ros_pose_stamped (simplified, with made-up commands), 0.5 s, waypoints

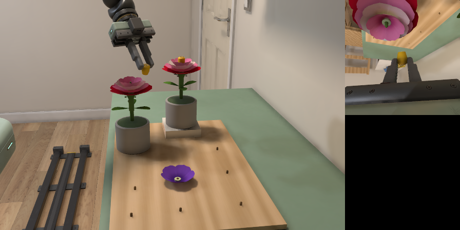R 493 174 1047, 31 -62 -72, 89 46 -1, 19. Base. Camera 455 -760 1275, 11 92 -37, 99 -12 0
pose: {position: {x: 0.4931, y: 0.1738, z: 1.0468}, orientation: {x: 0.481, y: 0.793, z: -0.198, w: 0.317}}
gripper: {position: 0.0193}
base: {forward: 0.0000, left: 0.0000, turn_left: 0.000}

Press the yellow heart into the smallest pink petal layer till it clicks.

pose: {position: {x: 0.4517, y: 0.2073, z: 1.0382}, orientation: {x: 0.459, y: 0.730, z: -0.267, w: 0.430}}
gripper: {position: 0.0002}
base: {forward: 0.0000, left: 0.0001, turn_left: 0.000}
